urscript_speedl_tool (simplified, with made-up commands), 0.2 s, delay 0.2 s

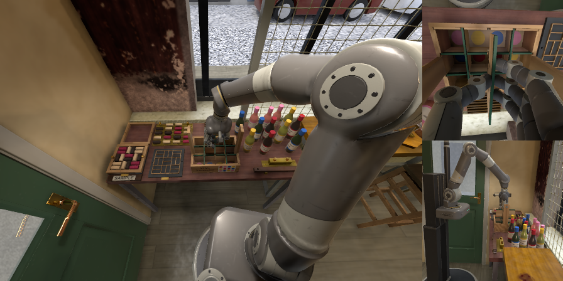R 21 617 462, -10 99 5, -100 -10 1, 0, tips 0 -11 175, 30 10 178, 0 9 178, -30 9 178. Base. Camera 1663, 0 80 60, 100 0 0

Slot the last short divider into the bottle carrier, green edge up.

speedl(in_tool([0.000, -0.001, 0.007, 0.00, -0.01, -0.02]), a=5)
rq_move(254)
set_thumb([0.000, 0.000, 0.000])
set_index([0.000, 0.000, 0.000])
set_middle([0.000, 0.000, 0.000])
set_ring([0.000, 0.000, 0.000])
set_base([0.000, 0.000, 0.00])
